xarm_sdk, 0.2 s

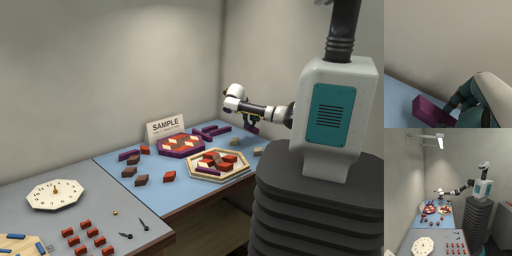R 312 -631 86, -5 -7 -100, -61 -79 9, 5, tips 15 33 124, 15 63 125, 7 44 66, -9 40 58, -21 40 53. Base. Camera 11 919 730, 34 -85 -39, -93 -38 2
arm.set_servo_cartesian([312.3, -630.8, 86.2, 175.1, 0.0, -37.7])
arm.set_gripper_position(46)
arm.move_thumb(15.1, 33.0, 124.1)
arm.move_index(15.4, 62.7, 125.3)
arm.move_middle(6.9, 43.8, 65.9)
arm.move_ring(-9.5, 40.1, 58.5)
arm.move_little(-20.9, 39.7, 52.8)
base.move(0.0, 0.0, 0.0)

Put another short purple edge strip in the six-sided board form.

arm.set_servo_cartesian([329.4, -581.5, 91.3, 175.3, 0.2, -27.7])
arm.set_gripper_position(0)
arm.move_thumb(16.3, 43.7, 120.8)
arm.move_index(17.4, 52.7, 122.5)
arm.move_middle(6.9, 43.8, 63.2)
arm.move_ring(-9.5, 41.1, 56.7)
arm.move_little(-20.9, 40.7, 52.0)
base.move(0.0, -0.1, 0.0)
